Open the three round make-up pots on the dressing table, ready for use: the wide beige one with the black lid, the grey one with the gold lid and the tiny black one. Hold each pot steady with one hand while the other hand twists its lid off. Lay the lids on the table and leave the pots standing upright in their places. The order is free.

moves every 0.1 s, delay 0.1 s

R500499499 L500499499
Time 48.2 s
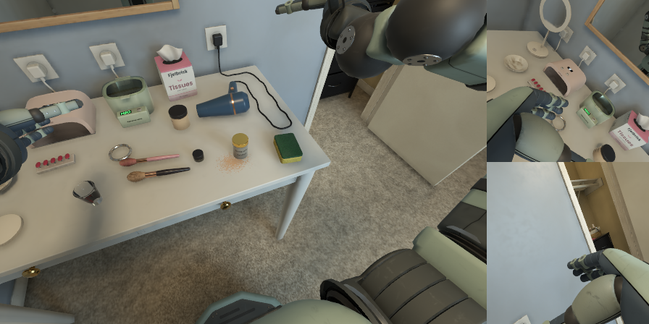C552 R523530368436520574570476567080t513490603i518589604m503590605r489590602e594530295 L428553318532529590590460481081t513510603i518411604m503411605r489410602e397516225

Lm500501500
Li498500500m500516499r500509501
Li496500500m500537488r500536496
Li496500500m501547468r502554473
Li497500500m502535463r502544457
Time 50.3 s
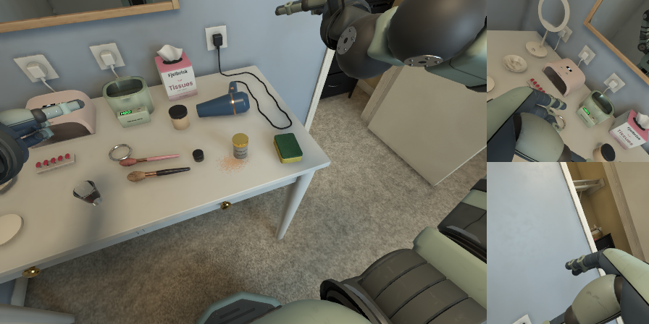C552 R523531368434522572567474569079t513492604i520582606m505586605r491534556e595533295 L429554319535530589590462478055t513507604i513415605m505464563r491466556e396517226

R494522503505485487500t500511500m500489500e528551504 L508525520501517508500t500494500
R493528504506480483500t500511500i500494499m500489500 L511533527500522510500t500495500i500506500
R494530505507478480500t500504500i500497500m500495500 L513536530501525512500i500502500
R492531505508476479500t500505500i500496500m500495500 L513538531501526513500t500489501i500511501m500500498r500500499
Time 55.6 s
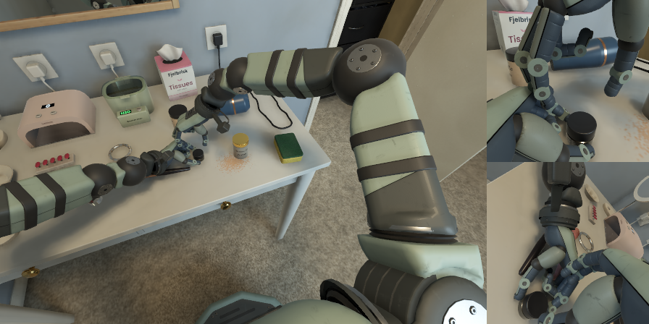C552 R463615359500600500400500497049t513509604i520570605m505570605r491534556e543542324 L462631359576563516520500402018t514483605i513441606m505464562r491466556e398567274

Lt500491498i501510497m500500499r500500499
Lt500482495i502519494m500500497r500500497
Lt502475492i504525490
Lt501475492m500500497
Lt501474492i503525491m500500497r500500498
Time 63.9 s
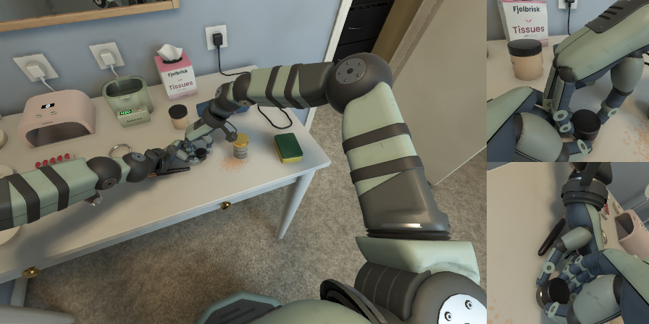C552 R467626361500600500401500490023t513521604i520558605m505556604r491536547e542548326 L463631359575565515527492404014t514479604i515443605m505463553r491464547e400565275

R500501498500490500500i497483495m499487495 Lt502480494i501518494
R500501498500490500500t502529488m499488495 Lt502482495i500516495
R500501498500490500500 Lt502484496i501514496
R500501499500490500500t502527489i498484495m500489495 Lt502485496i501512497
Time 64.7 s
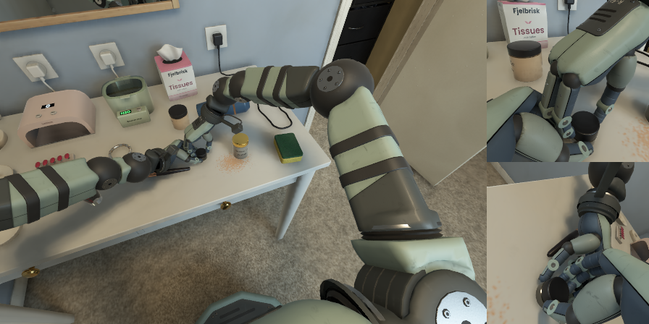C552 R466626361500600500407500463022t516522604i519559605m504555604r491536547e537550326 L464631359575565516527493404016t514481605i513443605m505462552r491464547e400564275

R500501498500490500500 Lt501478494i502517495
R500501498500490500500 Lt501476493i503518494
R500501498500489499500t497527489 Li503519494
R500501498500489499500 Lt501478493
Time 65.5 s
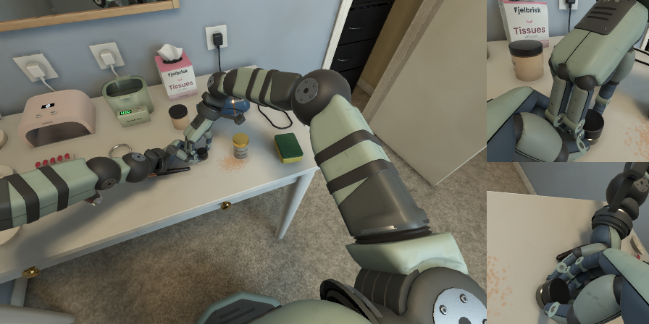C552 R467626361500600500420500440023t513521604i519558605m504555604r491536547e530554326 L463631359575565516527492404009t512476604i513447604m505462553r491464547e400564275

Lt502494499i500504499
Lt502496499i500503499
Rt500528489i500486496 L500499499500500500500t502496499i500502499m500501501
L500500500t502496499i500502500r500501501
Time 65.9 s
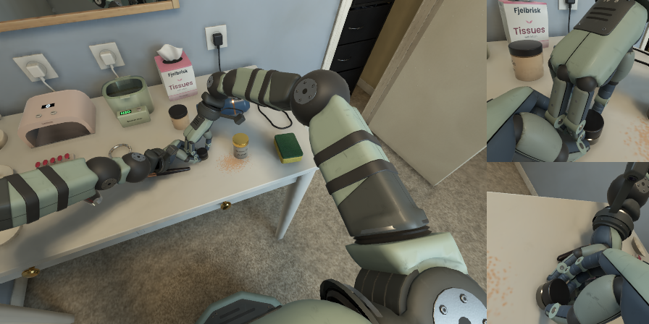C552 R467626361500600500420500439023t512521604i519558605m504555604r491536547e530554326 L463631359574565516527492404010t512477604i513446604m505462553r491464547e400564275

Lm500501501
Lm500500501
hold
Rt502527490 Lt501496499i500501500
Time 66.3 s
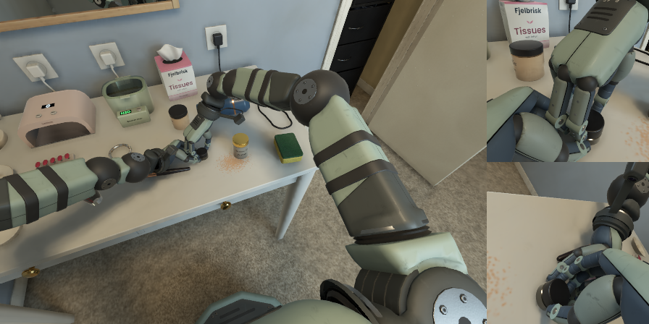C552 R467626361500600500420500439022t510521604i520557605m505555604r491536547e529554326 L463631359574565516527493404010t513478604i513447604m505463554r491464548e400564275

R499500498m500491496 L502500499t500499500i500501500
R499499498500501500500t502526490 L503499499t500501500i500499500
R499499498501508500500i498487496 Lm500500499
R498499498501516500500 Lt500501500i500498500
R498499498500520501500t504526491 Lt501501500
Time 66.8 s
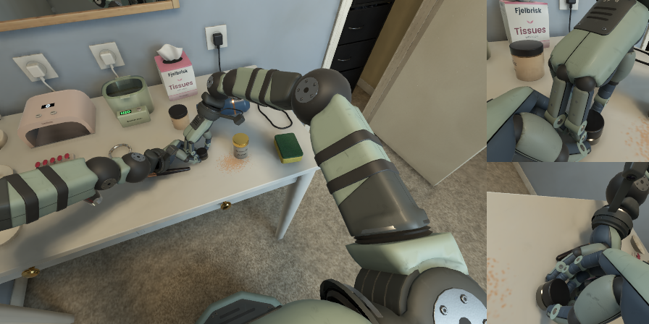C552 R467626361501600500416501446023t510521604i521557605m505556605r491536547e533552326 L463631359574565516528492404012t512479604i513446604m505463554r491464548e400564275

R498499498500522501500 Lt501504500i500495501
R497499498500524501500 Lt501506500i500493501m500501503r500501502
R497499498500524500500 Lt501506500i500491501m500500505r500501504
R498499498500522500500 Li499491501m500500505r500501505
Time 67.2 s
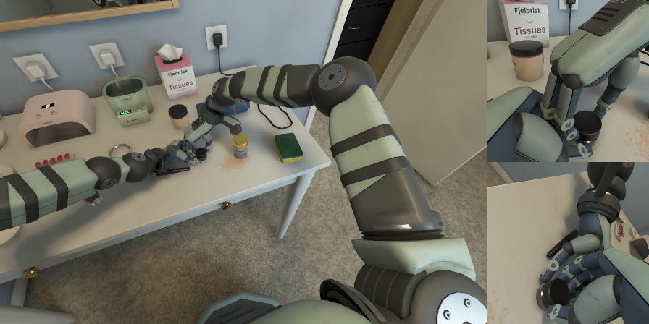C552 R466626360500600500403500476023t510521604i520557605m505555604r491536547e540548326 L463631359574565516527492404019t513484604i513441605m505463555r491465549e400564275

R498499499501518500500 L502500499t500501500i499492500m500500504r500501505
R499500499501511500500t505527490 Lt500499500i499493500m500500504
R499501499 Lt500496500i499500500m500500505r500500502
Lt500494500i499505500m500500503
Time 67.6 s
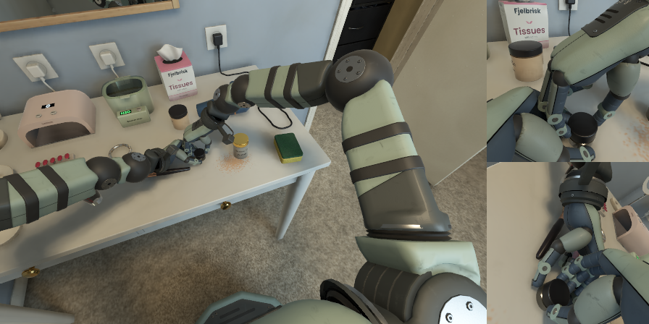C552 R466626360501600500400501497023t510521604i520557605m505555604r491536547e542546325 L463631359575565516527492404024t513485604i513435605m505463560r491466555e400564275

Li499509500
Li500503500
Lt501485496i501512497m500500498r500500498
L502501499t503473491i503522492m500500497
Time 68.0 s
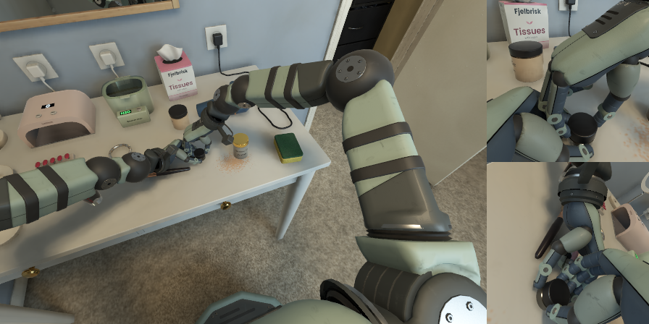C552 R465626360500600500400500498023t511521604i520557605m505555604r491536547e542546325 L463631359575565516527493404019t513483605i513440605m505463562r491466555e400564275

Rt506527490i498486496 Lt504466486i504528488r500500498
Lm500500497r500500498
Lt504466486i504529488r500500498
L501500500500500500500m500500497r500500498
Lr500500498
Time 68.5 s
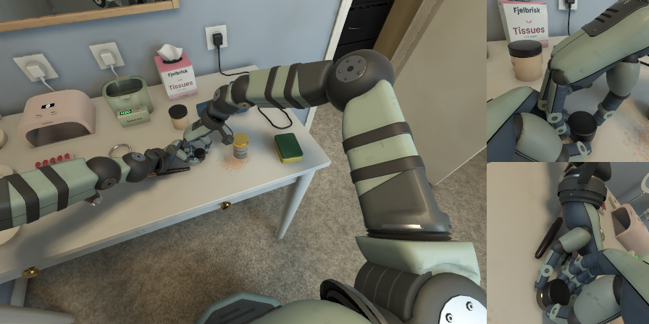C552 R465626360500600501400500498023t511521604i520557605m505555604r491536547e542546325 L463631359575565515527492404015t512480604i514442604m505462558r491466551e400564275

hold
Lt504468487i503527489m500500498r500499498
R500501498499499500500 Lt504470488i503525490m500500498r500499498
R500502498499498500500 Lt504471489i503524491m500500498r500499498
R499502498500496500500 Li503524491m500500498r500499498
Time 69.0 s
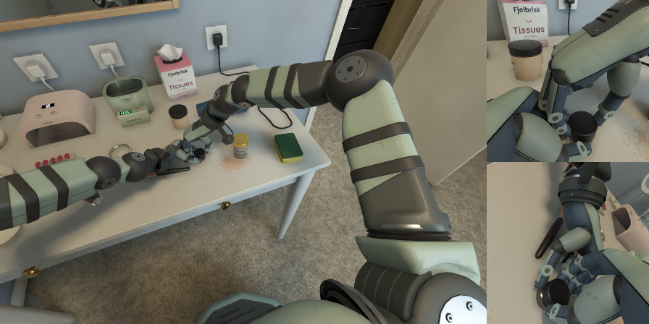C552 R466626360500600500400500497023t512521604i520557605m505555604r491536547e542547326 L463631359575565515527492404015t513480604i515442605m505462555r491465549e400564275

R499502498500494500500 Lt503472490i501523491m500500498
R499503498500492500500t504528490i497486496m500493498 Lt504468487i499527489m500500498r500499499
R500502498500491500500 Li504526489
R500502497500490500500 Lt505470489i505524491
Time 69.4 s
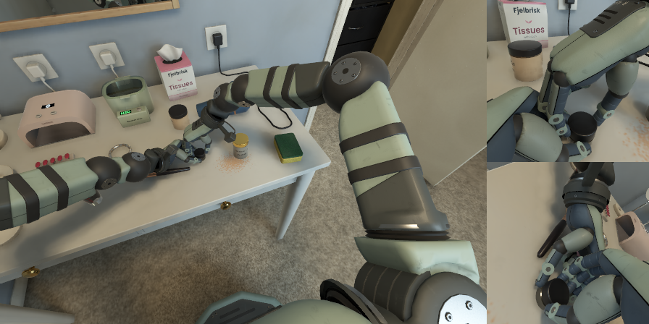C552 R465626361500600501401500487023t513521604i519558605m504555604r491536547e540548326 L463631359575564516527492404015t512480604i512443604m505462553r491464547e400564275

R500502497499490499500 Lt504472490i504523492
R499502497499490499500 L502499500t503473490
R499503497500489500500t500527490m501494498 Lt503468487i497527489
R500502497500489500500 Lt505467486i503528488
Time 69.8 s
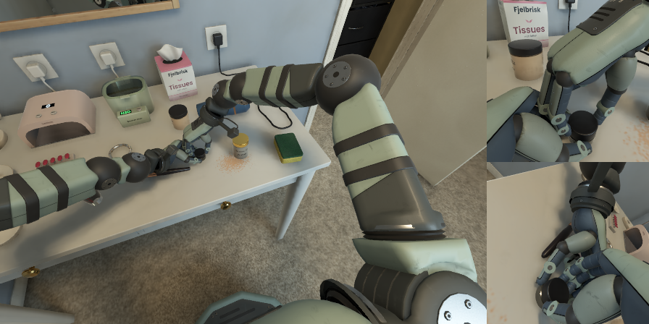C552 R465626361500600501404500473023t516521604i518558605m504554604r491536547e538549326 L463631359575565516527492404015t513480604i513442605m505462552r491464547e400564275

R500502497499490500500t499526491i500486496 L501500500t505470488i504526490
R500502496499489500500 Lt504471489i504524491
R500503495500488499500t499525491 Lt503472490i504523492
R499503496500487499500t498525491m501495498 Lt502473491i503521493
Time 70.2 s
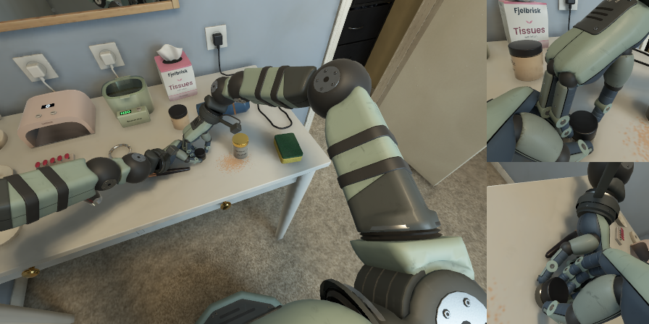C552 R465626361500600500407500462022t517521604i519558605m505554604r491536547e536550326 L463631359575565516527492404015t516480604i516442605m505463552r491464547e400564275

R499502496500486500500t496524491 Lt500470489i500523491
R500502496499486500500
R500502496499486499500 Lt500471489i502522492
R500503495500487499500 Lt500472489i503521493
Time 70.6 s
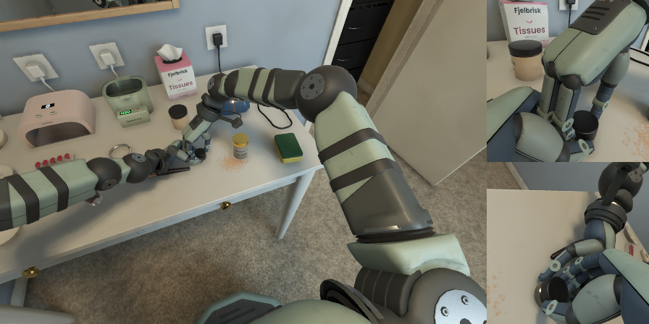C552 R465626361500600500416500445022t517521604i519558605m505553604r491536547e530553326 L463631359575564517528493404015t516480605i513443604m505463552r491464547e400564275

Rt494524491m500497498
Lt499473490i502519494
hold
R500502496
